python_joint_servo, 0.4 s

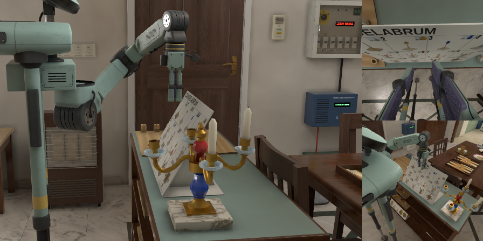R joints -55 112 52 114 51 112 -67, 550 -55 279, -1 0 -100, -13 -99 0, 36. Torso joints 617. Base. Camera 151 -1523 515, 27 94 -21, 96 -28 2
arm.servo_j([-0.961, 1.954, 0.908, 1.984, 0.895, 1.953, -1.162])
arm.gripper.move(0.036)
torso.move(0.617)
base.move(0.000, 0.000, 0.000)

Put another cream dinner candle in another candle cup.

arm.servo_j([-1.297, 1.960, 0.925, 1.976, 0.906, 1.947, -0.822])
torso.move(0.616)
